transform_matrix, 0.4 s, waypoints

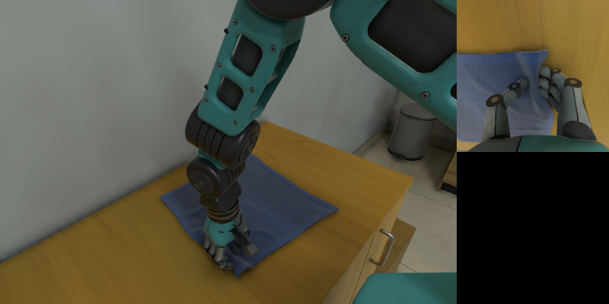R 276 367 16, 4 -6 -100, -61 79 -7, 17, tips 0 -16 122, 19 17 123, 0 15 123, -19 15 123. Camera -92 342 509, 83 4 -55, 2 -100 -4
matrix: -0.793 -0.608 0.043 0.276 -0.609 0.791 -0.058 0.367 0.001 -0.072 -0.997 0.016; gripper: 0.017; thumb: 0.000 -0.016 0.122; index: 0.019 0.017 0.123; middle: 0.000 0.015 0.123; ring: -0.019 0.015 0.123

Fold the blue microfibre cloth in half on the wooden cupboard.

matrix: -0.793 -0.608 0.044 0.277 -0.610 0.790 -0.061 0.365 0.003 -0.075 -0.997 0.015; gripper: 0.004; thumb: 0.000 -0.010 0.122; index: 0.019 0.009 0.123; middle: 0.000 0.007 0.123; ring: -0.019 0.008 0.123
